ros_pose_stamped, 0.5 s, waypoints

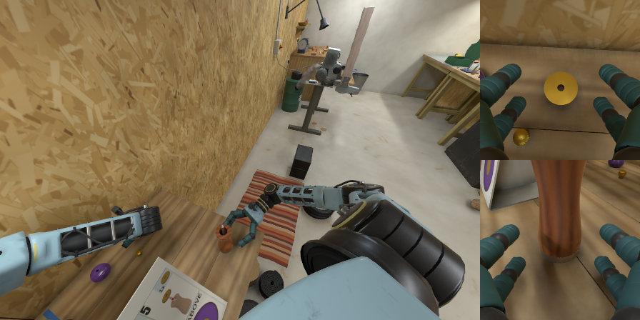R 340 -184 42, -6 96 -29, 100 7 0, 75, tips 19 -46 131, 19 45 131, -19 45 132, -19 -45 131. L 567 119 80, 58 39 -72, 55 -83 0, 72, tips 19 44 131, 19 -44 131, -19 -44 131, -19 44 131. Base. Camera 121 -50 664, 59 -43 -68, -59 -81 0
right_pose: {position: {x: 0.3403, y: -0.1836, z: 0.0418}, orientation: {x: -0.548, y: -0.586, z: -0.407, w: 0.436}}
right_gripper: {position: 0.0746}
right_thumb: {thumb_x: 0.0186, thumb_y: -0.0456, thumb_z: 0.1313}
right_index: {index_x: 0.0186, index_y: 0.0451, index_z: 0.1311}
right_middle: {middle_x: -0.0186, middle_y: 0.0448, middle_z: 0.1316}
right_ring: {ring_x: -0.0186, ring_y: -0.0450, ring_z: 0.1313}
left_pose: {position: {x: 0.5667, y: 0.1194, z: 0.0795}, orientation: {x: -0.887, y: -0.268, z: -0.360, w: 0.109}}
left_gripper: {position: 0.0721}
left_thumb: {thumb_x: 0.0189, thumb_y: 0.0443, thumb_z: 0.1313}
left_index: {index_x: 0.0186, index_y: -0.0441, index_z: 0.1313}
left_middle: {middle_x: -0.0186, middle_y: -0.0439, middle_z: 0.1309}
left_ring: {ring_x: -0.0186, ring_y: 0.0439, ring_z: 0.1312}
base: {forward: 0.0000, left: 0.0000, turn_left: 0.000}

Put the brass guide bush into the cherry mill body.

right_gripper: {position: 0.0750}
right_thumb: {thumb_x: 0.0186, thumb_y: -0.0459, thumb_z: 0.1312}
right_index: {index_x: 0.0186, index_y: 0.0450, index_z: 0.1310}
right_middle: {middle_x: -0.0186, middle_y: 0.0448, middle_z: 0.1315}
right_ring: {ring_x: -0.0186, ring_y: -0.0452, ring_z: 0.1312}
left_pose: {position: {x: 0.5784, y: 0.1256, z: 0.0568}, orientation: {x: -0.888, y: -0.268, z: -0.358, w: 0.109}}
left_gripper: {position: 0.0631}
left_thumb: {thumb_x: 0.0189, thumb_y: 0.0403, thumb_z: 0.1313}
left_index: {index_x: 0.0186, index_y: -0.0391, index_z: 0.1313}
left_middle: {middle_x: -0.0186, middle_y: -0.0389, middle_z: 0.1309}
left_ring: {ring_x: -0.0186, ring_y: 0.0389, ring_z: 0.1312}
base: {forward: 0.0001, left: 0.0000, turn_left: 0.000}
